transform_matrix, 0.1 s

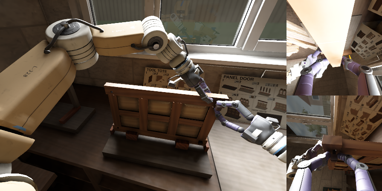R 523 -37 325, 54 84 3, 6 -1 -100, 14, tips 0 -16 145, 0 14 145. L 538 3 350, 25 -67 -70, 96 25 11, 20, tips 0 21 146, 0 -15 145. Base. Head 29 34. Camera 98 42 608, 72 39 -57, 48 -88 0
right matrix: 0.841 0.060 0.538 0.523 -0.539 -0.005 0.842 -0.037 0.053 -0.998 0.028 0.325; gripper: 0.014; thumb: 0.000 -0.016 0.145; index: 0.000 0.014 0.145
left matrix: -0.102 0.962 0.254 0.538 0.700 0.250 -0.669 0.003 -0.707 0.109 -0.699 0.350; gripper: 0.020; thumb: 0.000 0.021 0.146; index: 0.000 -0.015 0.145
base: 0.000 0.000 0.000
head: 0.498 0.599

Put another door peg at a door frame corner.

right matrix: 0.841 0.047 0.539 0.516 -0.539 -0.001 0.842 -0.039 0.041 -0.999 0.024 0.325; gripper: 0.015; thumb: 0.000 -0.017 0.145; index: 0.000 0.015 0.144
left matrix: -0.100 0.964 0.248 0.537 0.701 0.245 -0.670 0.003 -0.706 0.107 -0.700 0.349; gripper: 0.004; thumb: 0.000 -0.005 0.135; index: 0.000 0.012 0.131
